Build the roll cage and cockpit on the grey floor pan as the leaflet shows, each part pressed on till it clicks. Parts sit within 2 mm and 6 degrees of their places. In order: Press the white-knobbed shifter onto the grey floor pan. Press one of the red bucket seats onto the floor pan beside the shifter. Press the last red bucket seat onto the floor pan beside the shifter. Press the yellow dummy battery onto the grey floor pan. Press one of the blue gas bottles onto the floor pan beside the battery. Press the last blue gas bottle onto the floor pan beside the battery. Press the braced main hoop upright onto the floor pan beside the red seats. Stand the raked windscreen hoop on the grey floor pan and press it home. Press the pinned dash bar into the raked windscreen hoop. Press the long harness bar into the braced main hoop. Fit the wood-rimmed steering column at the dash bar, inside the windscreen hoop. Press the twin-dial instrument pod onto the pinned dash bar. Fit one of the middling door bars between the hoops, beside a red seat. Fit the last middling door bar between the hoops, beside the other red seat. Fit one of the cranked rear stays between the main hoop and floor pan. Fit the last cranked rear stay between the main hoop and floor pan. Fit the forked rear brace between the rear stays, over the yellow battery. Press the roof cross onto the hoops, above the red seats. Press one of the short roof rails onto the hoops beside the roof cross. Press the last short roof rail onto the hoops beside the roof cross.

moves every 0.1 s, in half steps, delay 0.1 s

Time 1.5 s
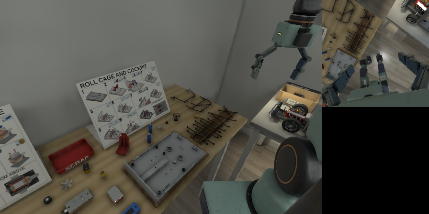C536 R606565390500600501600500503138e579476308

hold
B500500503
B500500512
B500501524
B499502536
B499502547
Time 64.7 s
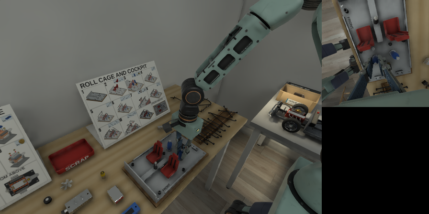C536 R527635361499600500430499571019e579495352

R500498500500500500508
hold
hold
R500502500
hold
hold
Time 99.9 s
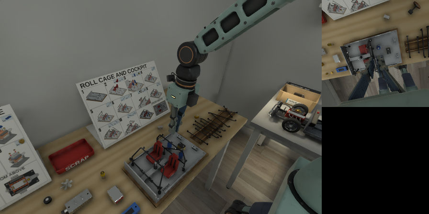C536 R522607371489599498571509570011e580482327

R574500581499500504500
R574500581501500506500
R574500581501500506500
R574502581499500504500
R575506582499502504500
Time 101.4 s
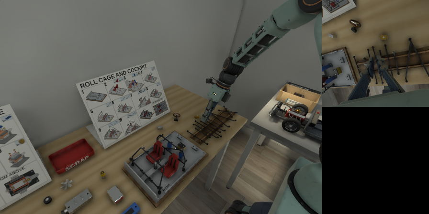C536 R562635415476597496570521569011e595500363

hold
hold
R496516499
R493530499501500498500
R491532498
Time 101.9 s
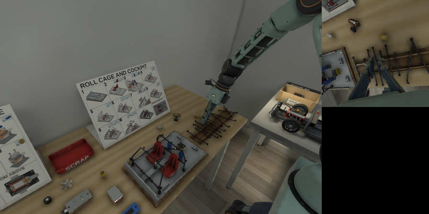C536 R561638415476597496570520569011e595501365

R494526498499500502500
R496516499490500510500
R499506502482500519500
R500502500479502524500
R500502500477500523500
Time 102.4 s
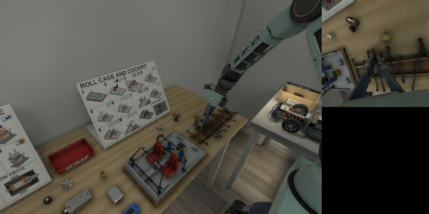C536 R561642415466593486567535566011e601508372

R497502500477500523500
R497502500479500524500
R498502499488500516500
hold
R498500499
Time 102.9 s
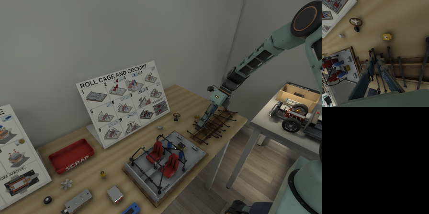C536 R560642415452584473560553560011e609517378

hold
hold
R500500500500500500489
hold
hold
hold
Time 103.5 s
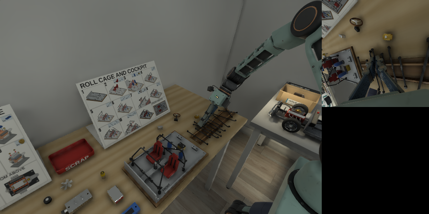C536 R560642415452584473560553560004e609517378

hold
hold
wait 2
R500480500
R501458498
R497430495
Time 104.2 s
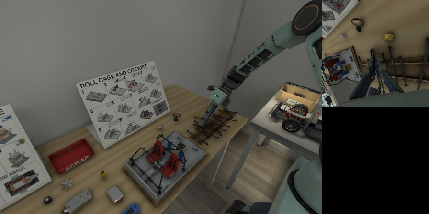C536 R560638414452584474560553560003e609514376

R490412490499502502500
R474404475
R457414461
R439436445499500502500
R425456433500500503500
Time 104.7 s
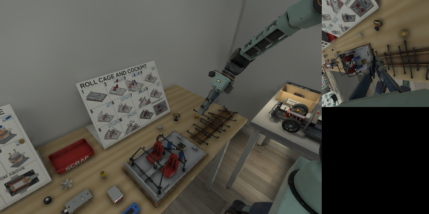C536 R553617408451584474561553559003e607501365

R420476427
R419490426
R419498426499502502500
R419500426500502503500
R421508425
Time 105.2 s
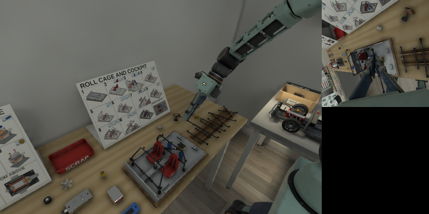C536 R531613388450583475561554558003e600492354

R423518429500500503500
R439540445
R462558465
R477556477
R487538487
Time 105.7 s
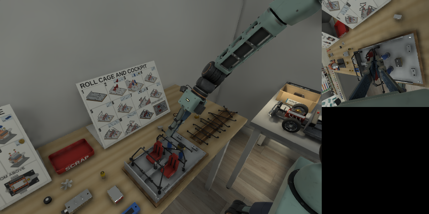C536 R515622374449582475560555559003e592494356

R495516493
R498506499
hold
hold
R492504494
R484508488
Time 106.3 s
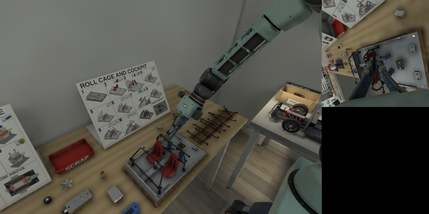C536 R514626372449582475560555559003e591497360

R486508489500502500500
R495506496
R500506500
R500508500
R500506500
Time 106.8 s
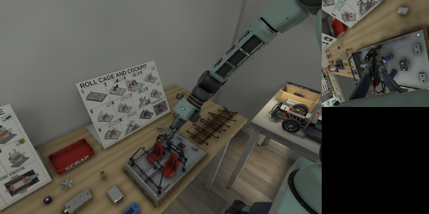C536 R512628370448582476560555558003e590499361

hold
hold
R500510500
R500516500
R500520500
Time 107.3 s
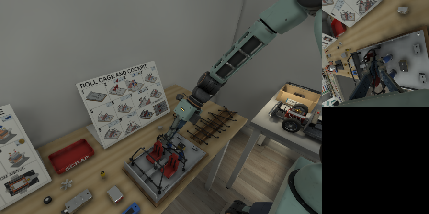C536 R512629370448582476560555558003e591499362

R500524500
hold
hold
R500510500
R500498500
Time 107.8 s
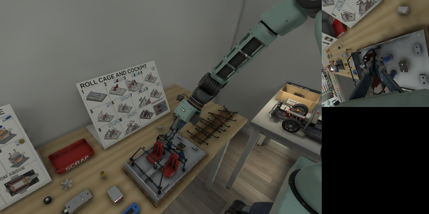C536 R512629370447581476559556558003e591500362

R500496500
R500496500
hold
hold
R500498500500500500510
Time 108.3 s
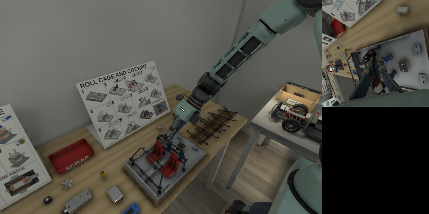C536 R512629370448582476560555558003e590499361

R500500500500500500503
hold
hold
hold
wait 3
R511484506
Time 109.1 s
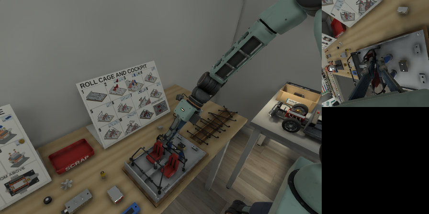C536 R512629370448582476560555558008e590499361

R521466512
R526446518502506497500
R524438524507514495500
R521448542510524490500
R519470560513530487522
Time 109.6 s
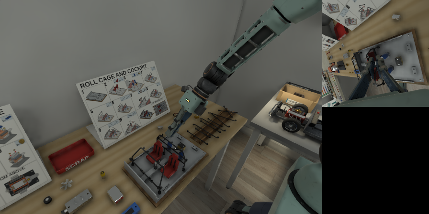C536 R517617375449584483565551556008e593489348

R514486570512532484500
R514496570511534483500
R514498570511534483500
R514500570511534483500
R512500568509532482500
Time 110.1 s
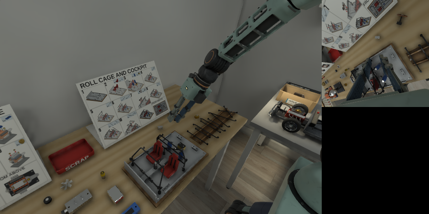C536 R521614394460591506586535536030e586486341

R514504567508534481500
R514510567508534481500
R512514568508534481500
R512524566506534479500
R510536561505534478500
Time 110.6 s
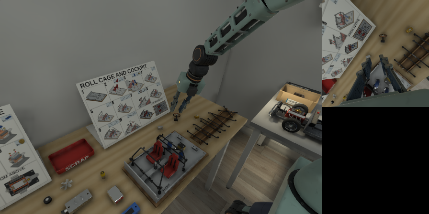C536 R525616412480596521598518509030e569492340

R507554549502534478500
R504564537502532478500
R501562521502524484500
R499550507502516491500
R502530501501508496500
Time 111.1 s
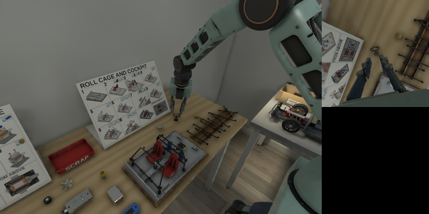C536 R526630422503597524598501482030e550507343

hold
hold
hold
R500514503
R502528504
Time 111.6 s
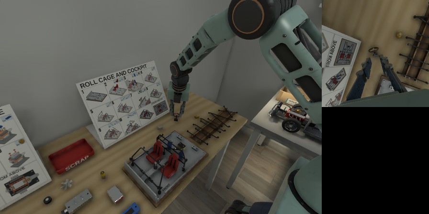C536 R526632422505597524598500480030e549508344

R502540507
R503542510
R501536508
R499524507
R500512503
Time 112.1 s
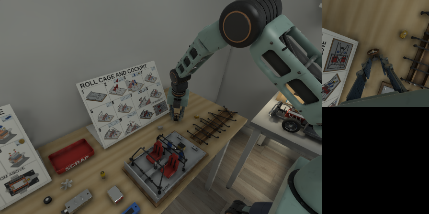C536 R527642424505597524598500481030e547514348

hold
hold
hold
R500500500500500500470
hold
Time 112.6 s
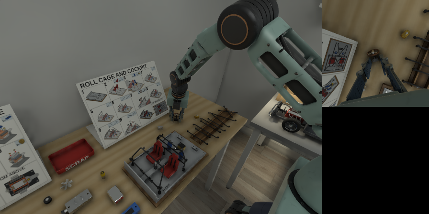C536 R527643425505597524598500481028e547514349

hold
hold
hold
hold
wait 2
R500480500
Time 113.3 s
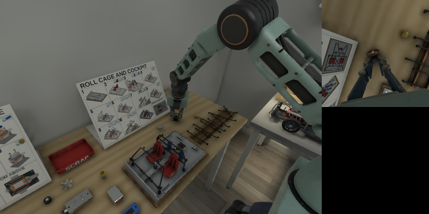C536 R527643425505597524598500481020e547514349

R500456500500502500500
R498426496497506500500
R496406492494510501500
R492394481494514501500
R489396466494516501500
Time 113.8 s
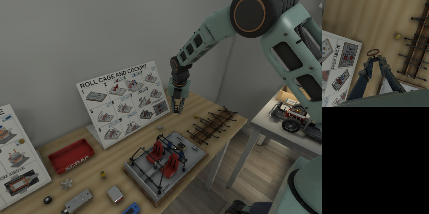C536 R526626423505597522597501475020e550507344

R483408444494516501500
R475424425492514501500
R471450408492514501500
R467472400493516499500
R467488393494516501500
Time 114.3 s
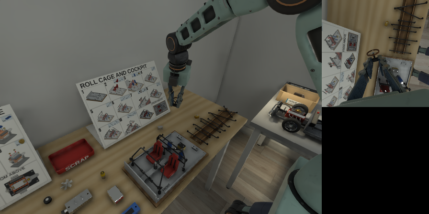C536 R520606405506599516592501462020e556495329

R466496392493516502500
R466500392493516502500
R466502392493516502500
R466502392492516504500
R467500393492516504500
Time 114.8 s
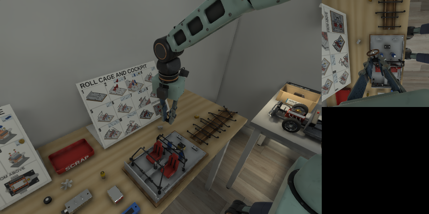C536 R510605372505599510585501447020e558488313

R467500393493516502500
R466500392495514503500
R465502393493514505500
R466508394493514505500
R468524398495514503500
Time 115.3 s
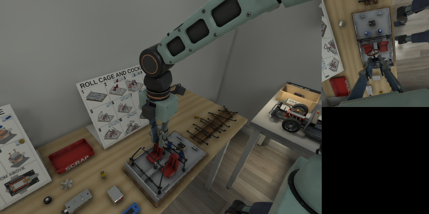C536 R501605346502600504577501437020e561486304

R471544408495514503500
R480566438495512503500e465522477
R491576473495508503500
R498566493498504503500
R500544500
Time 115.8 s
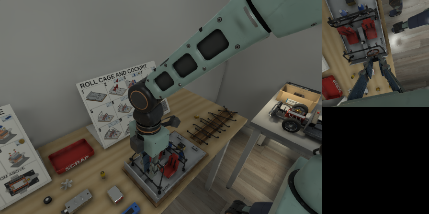C536 R496622329500600500570500429020e552492298

R500520500
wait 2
R500500500
hold
R503504500
R506508499
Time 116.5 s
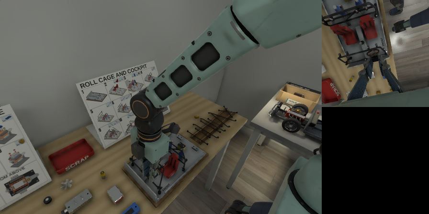C536 R496625329499600501570501429020e551493298

R506508499500502500500
R503508500
R500508500
R499510502
hold
